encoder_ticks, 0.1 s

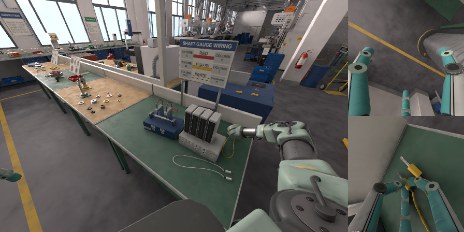R joints 65 67 -108 67 40 -52 -54, 494 -733 17, 38 -67 -64, -31 56 -77, 9, tips 0 -10 146, 13 4 146, -13 5 146. L joints 125 65 -103 112 -115 127 -88, 399 354 358, 0 0 -100, 0 -100 0, 142, tips 0 82 147, 71 -41 147, -71 -41 147. Torso joints 455. Base. Head -24 37. Camera 104 -36 656, 73 -33 -60, -41 -91 0
2791,2806,818,2807,2502,1462,1433,9,0,-10,146,13,4,146,-13,5,146,3472,2786,872,3324,745,3495,1052,142,0,82,147,71,-41,147,-71,-41,147,455,0,0,2048,1771,2464

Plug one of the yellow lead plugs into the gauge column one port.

2832,2825,794,2840,2521,1443,1424,0,0,-5,144,4,2,142,-4,2,142,3473,2787,872,3324,745,3495,1052,142,0,82,147,71,-41,147,-71,-41,147,455,0,0,2048,1771,2464
